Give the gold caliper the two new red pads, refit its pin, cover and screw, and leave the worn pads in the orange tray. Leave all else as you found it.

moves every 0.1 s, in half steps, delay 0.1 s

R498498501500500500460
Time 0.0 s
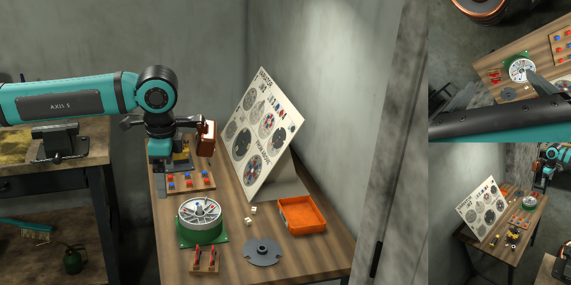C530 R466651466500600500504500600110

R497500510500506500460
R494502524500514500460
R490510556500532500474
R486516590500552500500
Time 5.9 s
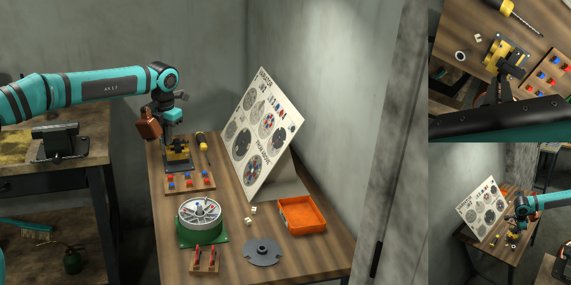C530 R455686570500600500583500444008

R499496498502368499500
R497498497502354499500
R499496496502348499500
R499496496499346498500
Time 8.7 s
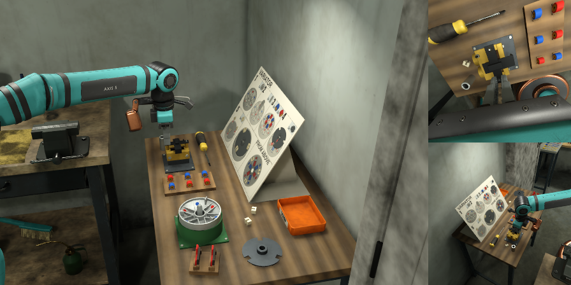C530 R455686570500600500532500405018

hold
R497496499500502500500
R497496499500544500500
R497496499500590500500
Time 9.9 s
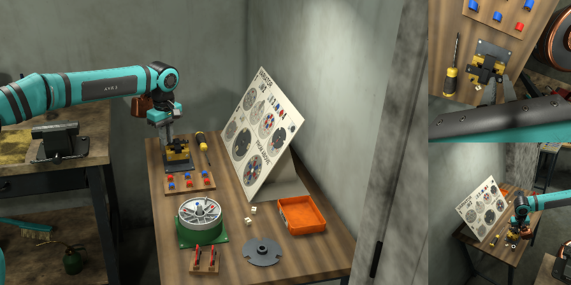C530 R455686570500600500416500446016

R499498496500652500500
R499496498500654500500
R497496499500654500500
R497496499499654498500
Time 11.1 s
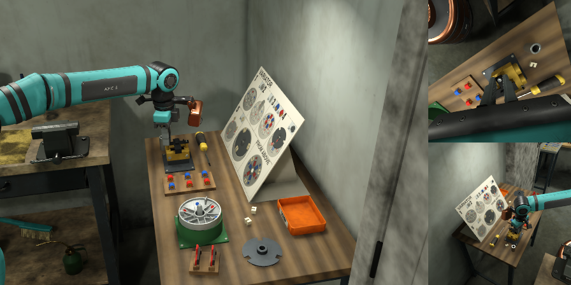C530 R455686570500600500534500594016

R497498499500652500500
R497498497500652500500
R497496497500652500500
R497496499500654500500
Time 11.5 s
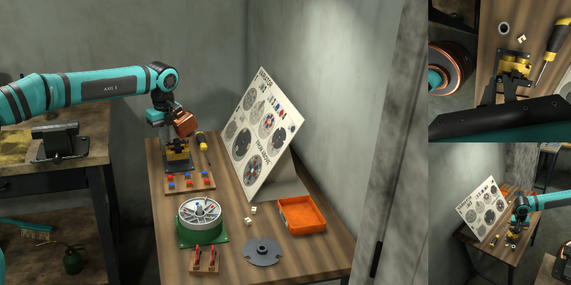C530 R455686570500600500592500538016

R497496499500654500500
R499498498500646500500
R499498498500606500500
R499498498500562500500
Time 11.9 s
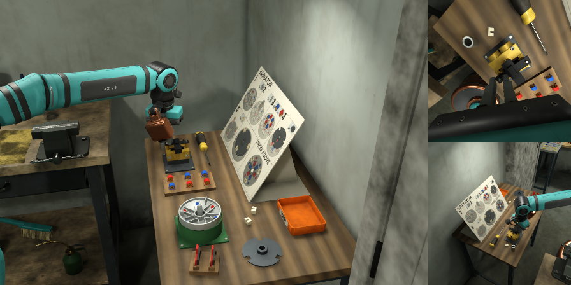C530 R455686570500600500591500459016

hold
hold
hold
hold
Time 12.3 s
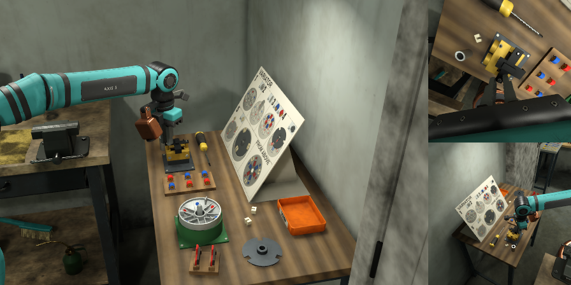C530 R455686570500600500582500443016

R497496499500500500485
hold
hold
hold
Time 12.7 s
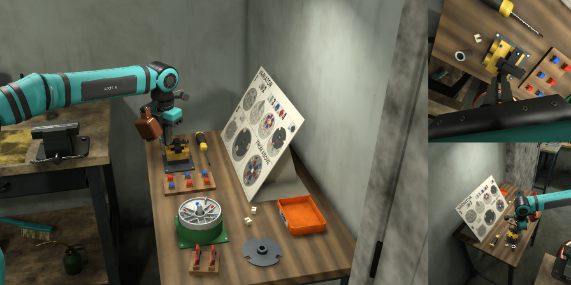C530 R455686570500600500582500443008

R497496499500474500500
R497496497500430500500
R497496497500388500500
R499496496500362500500
R499496496500352500500
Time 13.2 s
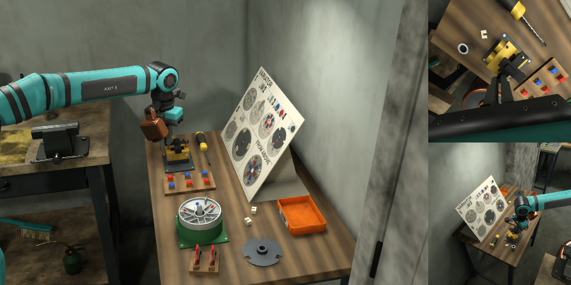C530 R455686570500600500597500477008

R499496498500348500500
R499496498500346500500
R497496499500346500500
R497496499500346500500
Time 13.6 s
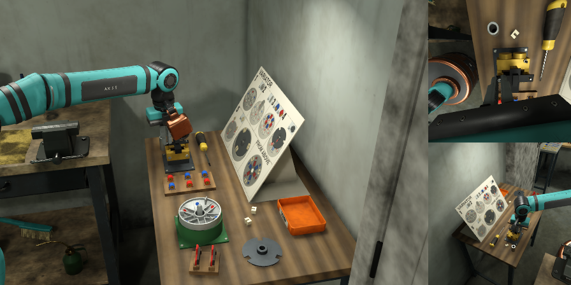C530 R455686570500600500583500555008

R497496499502348499500
R499496498502348499500
R499496498502348499500
R499496498502346499500
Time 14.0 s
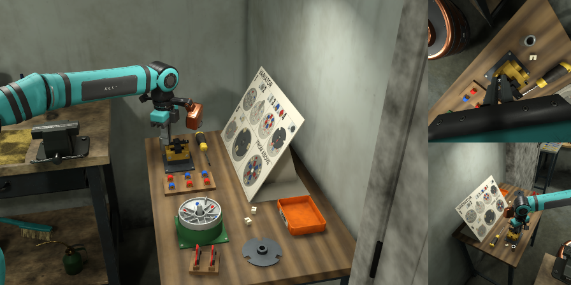C530 R455686570500600500515500599008

R499496498500346500500
R499496498500346500500
R499496498500348500500
R497498499502348499500
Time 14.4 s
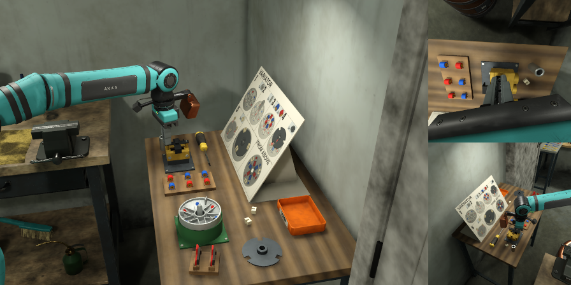C530 R455686570500600499437500578008

R497498499502346499500
R497498499501346502500
R499498498500346500500
R499498498500348500500
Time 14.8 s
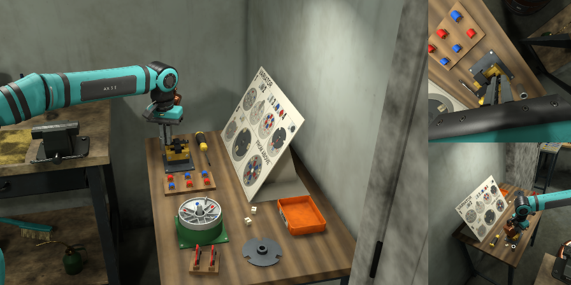C530 R455686570500600500400500506008

R499498498500348500500
R499498498500348500500
R497498499498346501500
R497498499500346500500
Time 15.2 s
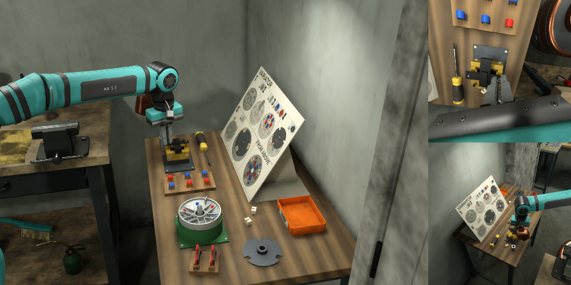C530 R455686570500600500428501431008

R497498499500346500500
R497498499500346500500
R497498499500346500500
R499498498500372500510
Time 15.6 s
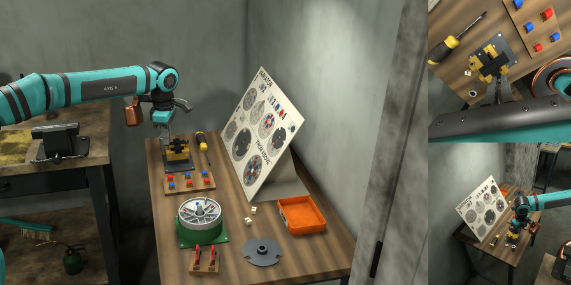C530 R455686570500600501503501400008

R499498498500416500508
hold
R497496497
R497496497499522498500
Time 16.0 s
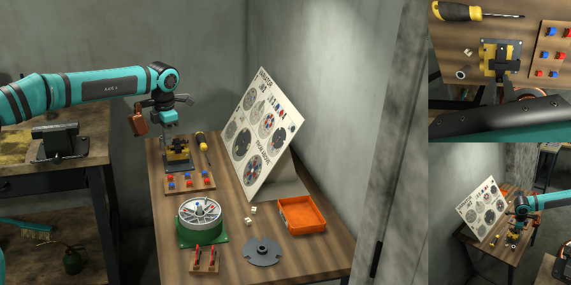C530 R455686570500600500548501412016

R497496497499568498500
R497496499500612500500
R497496499500640500500
R499496498500650500500
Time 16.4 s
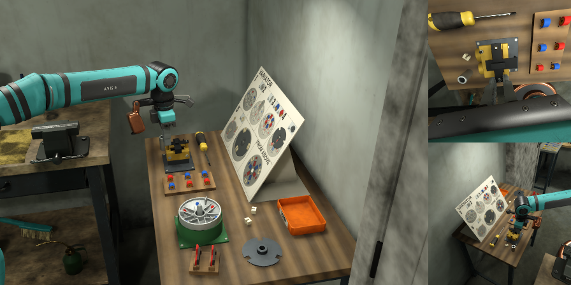C530 R455686570500600500514500401016

R499498498500652500500
R499498498500652500500
R497498499500654500500
R497498497502654499500
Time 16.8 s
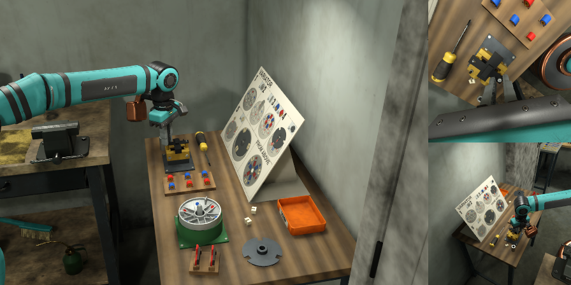C530 R455686570500600500437500422016

R497496497502654499500
R497496497502652499500
R499496498500652500500
R499498498500654500500
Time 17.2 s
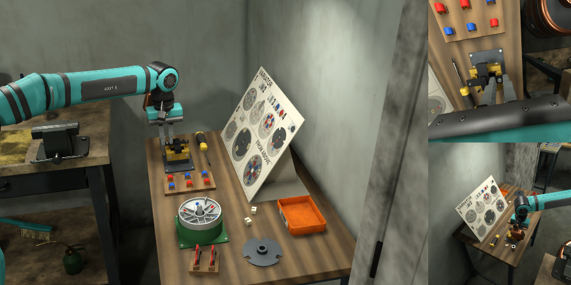C530 R455686570500600500400500494016

R499498498500654500500
R497498499499654498500
R497496499499652498500
R497496499499652498500
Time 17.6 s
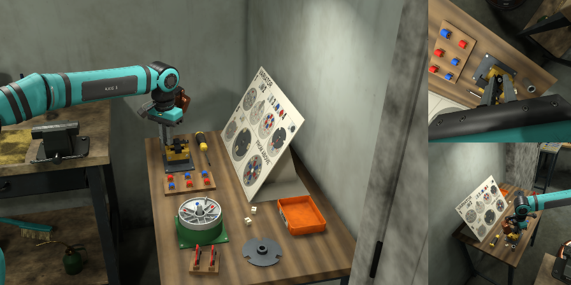C530 R455686570500600500429500570016

R497496499500654500500
R497498499500654500500
R497498499500654500500
R497498499499652498500
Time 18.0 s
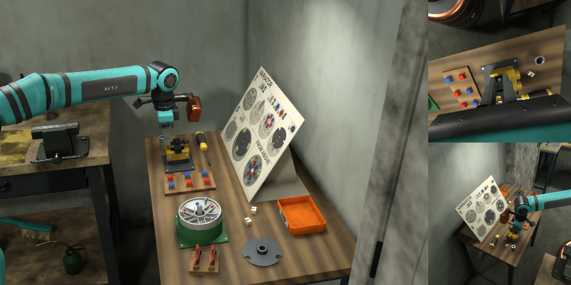C530 R455686570500600500504500600016

R497496499499652498500
R497496497499652498500
R499496498500654500500
R499498498500654500500
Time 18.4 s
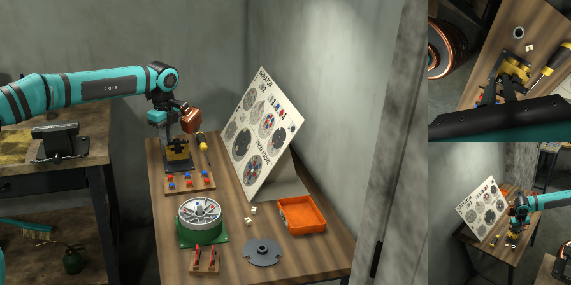C530 R454686570500600500576500565016

R499498498500654500500
R497498499500654500500
R497496499500652500500
R497496499500628500500
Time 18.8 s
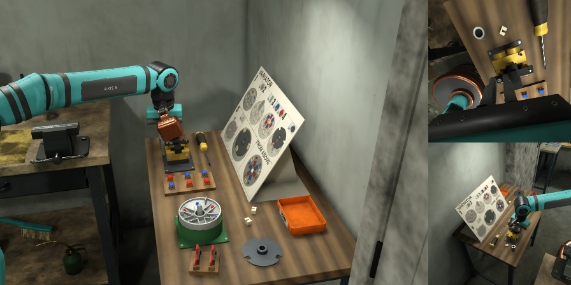C530 R455686570500600500599500487016

R499496498500584500500
hold
hold
hold
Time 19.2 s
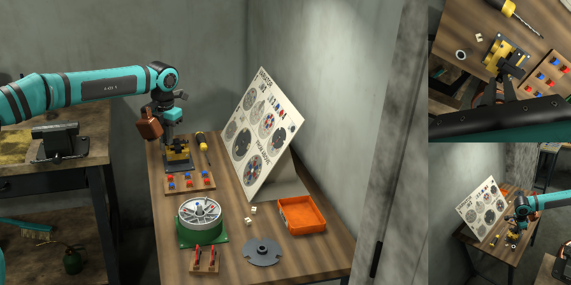C530 R455686570500600500583500444016

R497498497
R497498497500500500485
hold
hold
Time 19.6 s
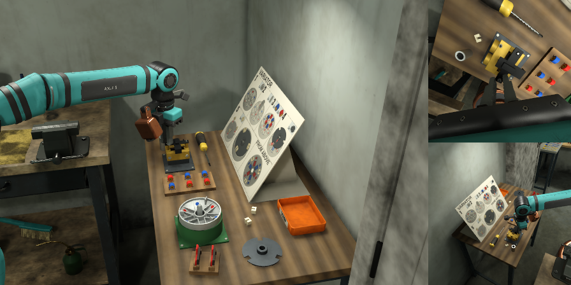C530 R455686570500600500582500443008

hold
R497498499500492500500
R497498499500454500500
R497498499500408500500
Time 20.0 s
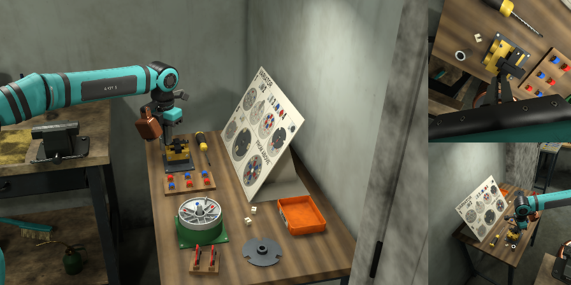C530 R455686570500600500585500448008

R499498498500372500500
R499498498500354500500
R499498498500350500500
R497498499500348500500
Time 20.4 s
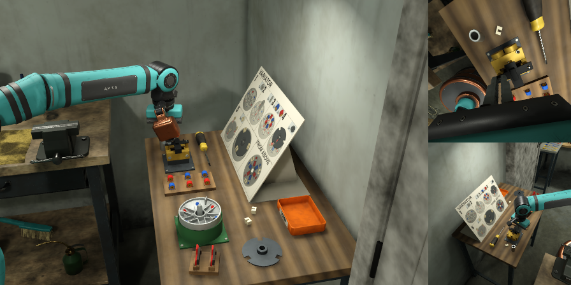C530 R455686570500600500599500517008

R497498499502348499500
R497498499502346499500
R497498499502346499500
R497498499500346500500
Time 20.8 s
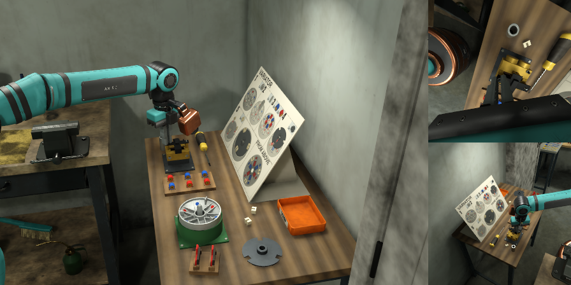C530 R455686570500600500554500584008

R497498499500348500500
R497498499500348500500
R497498499500348500500
R497498499503346501500
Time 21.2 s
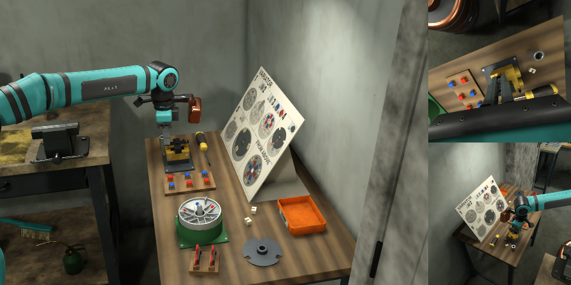C530 R455686570500600499474501597008

R497498499501346502500
R497498497501346502500
R497498497501346502500
R497498497501346502500
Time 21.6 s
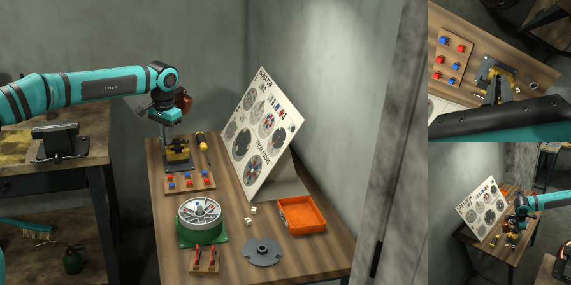C530 R455686570500600500411501546008

R497498499501348502500
R497498499500348500500
R497498499500348500500
R499498498500346500500
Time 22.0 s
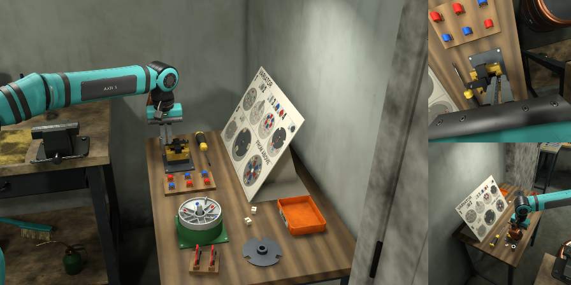C530 R455686570501600500406500465008

R499498498500346500500
R499498498500346500500
R499498498500348500500
R499498498500348500500
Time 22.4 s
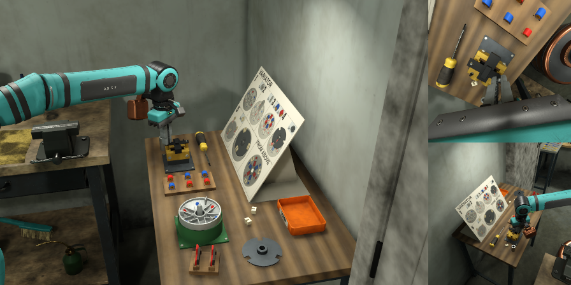C530 R455686570500600500463500407008

R499498498500348500500
R499498498500354500510
R499498498500392500508
hold
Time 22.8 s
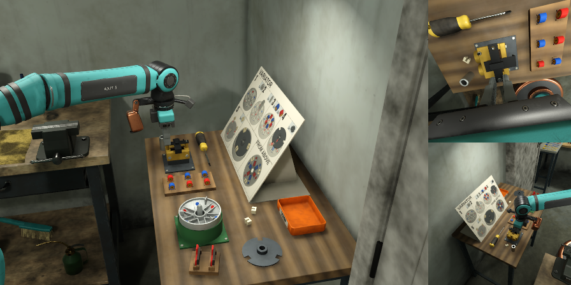C530 R455686570500600501539501408016

hold
R497496497499500498500
R497496497499544498500
R497496499499590498500
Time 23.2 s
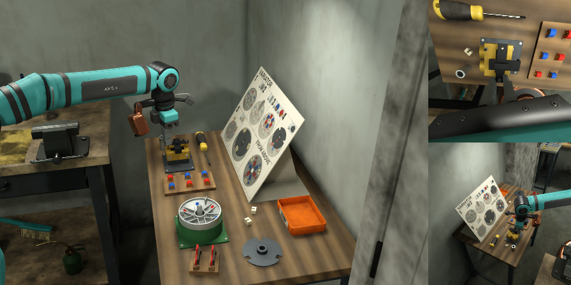C530 R455686570500600500544500410016

R497496499500628500500
R497498499500646500500
R497498499500652500500
R497498499500654500500
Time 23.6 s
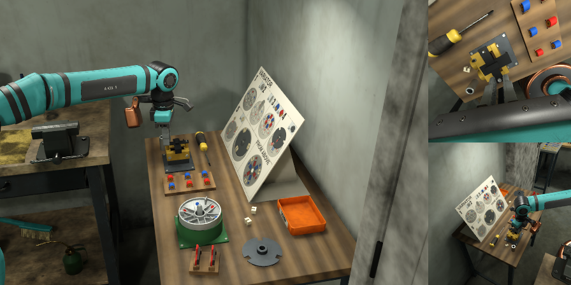C530 R455686570500600500474500403016

R499496498500654500500
R499496496502654499500
R499496496502652499500
R497498497502652499500
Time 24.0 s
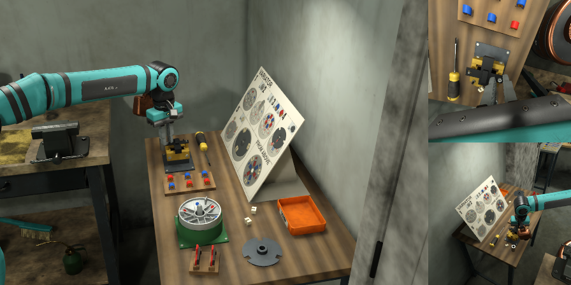C530 R455686570500600500411500455016

R497498499500652500500
R497498499500654500500
R497496499500654500500
R497496499499654498500
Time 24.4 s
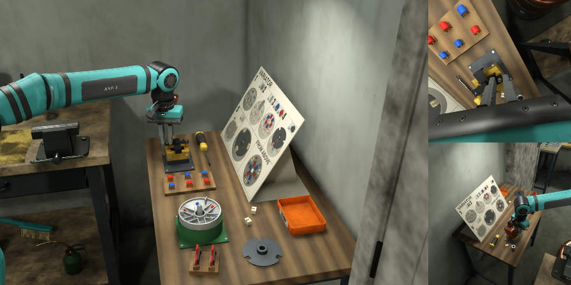C530 R455686570500600500406500535016

R497496499499654498500
R499498498499652498500
R499498498502652499500
R499498498502652499500
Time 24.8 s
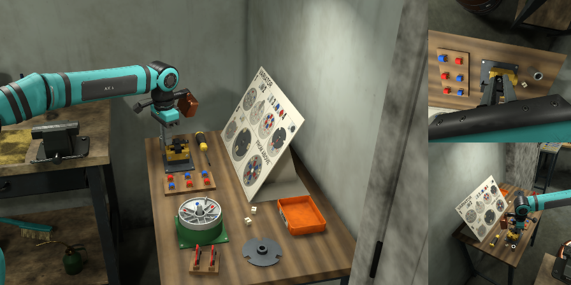C530 R455686570500600500463500593016

R497496497500654500500
R497496499500654500500
R497498499500654500500
R497498499499654498500
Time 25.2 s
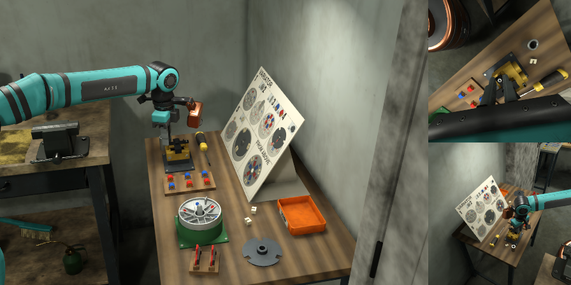C530 R455686570500600500544500590016

R497498499500652500500
R497496499498652501500
R499496498500652500500
R499496498500654500500
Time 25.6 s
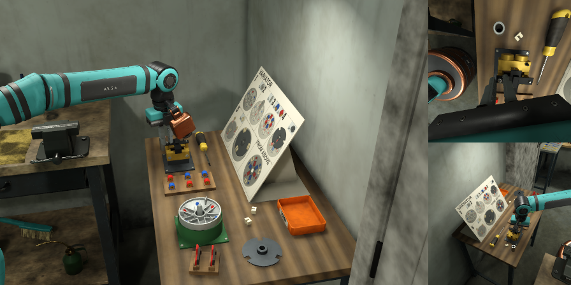C530 R455686570500600500596500529016

R499498498500654500500
R497498497500646500500
R497498499500608500500
hold
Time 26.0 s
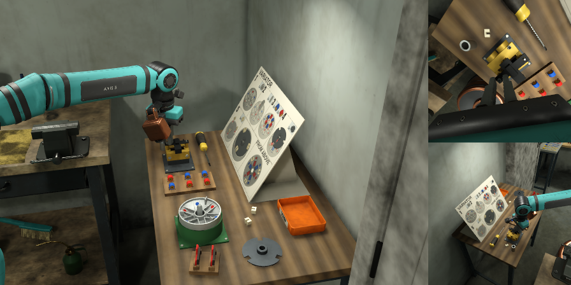C530 R455686570500600500588500452016

hold
hold
hold
hold
R499496496500500500485
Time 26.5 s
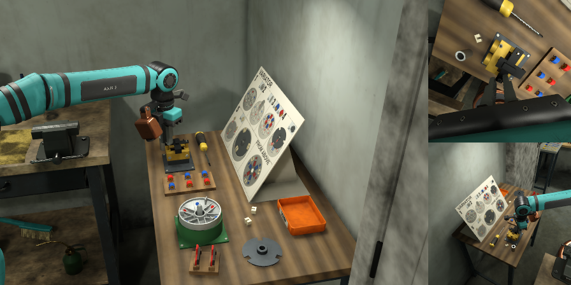C530 R455686570500600500582500443016

hold
hold
hold
R497496499500476500500
R497496499500432500500
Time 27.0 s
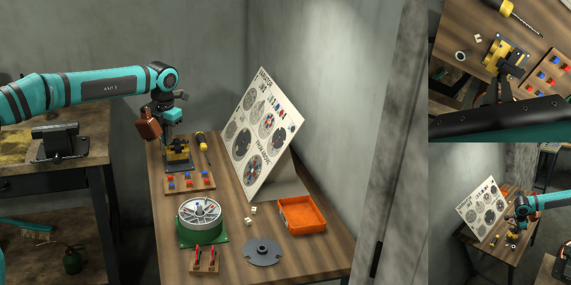C530 R455686570500600500582500443008

R497496499500388500500
R497496499500360500500
R499496498500350500500
R499496496500348500500
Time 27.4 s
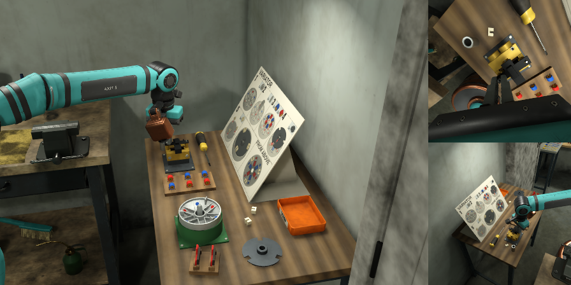C530 R455686570500600500600500497008

R499496496500348500500
R499496498500348500500
R499496498502348499500
R497496499502346499500
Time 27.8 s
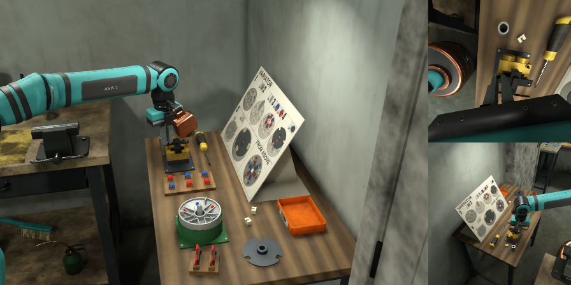C530 R455686570499600500570501571008

R497496499502346499500
R499496498502346499500
R499496498502346499500
R499496498502348499500
